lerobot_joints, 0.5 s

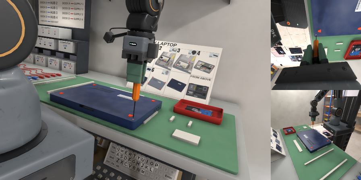R joints 6 3 133 1 44 66, 372 -32 160, 1 1 -100, 95 31 1, 18. Torso joints 540. Base. Camera -10 -317 257, 78 57 -27, 61 -78 12
{"j1.pos": 6.1, "j2.pos": 2.9, "j3.pos": 133.0, "j4.pos": 0.5, "j5.pos": 43.7, "j6.pos": 65.7, "grip.pos": 19, "t1.pos": 539.9, "forward.pos": 0.0, "left.pos": 0.0, "turn_left.pos": 0.0}

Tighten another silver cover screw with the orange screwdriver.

{"j1.pos": 7.0, "j2.pos": 2.3, "j3.pos": 133.7, "j4.pos": 0.0, "j5.pos": 43.7, "j6.pos": -2.4, "grip.pos": 10, "t1.pos": 539.9, "forward.pos": 0.0, "left.pos": 0.0, "turn_left.pos": 0.0}
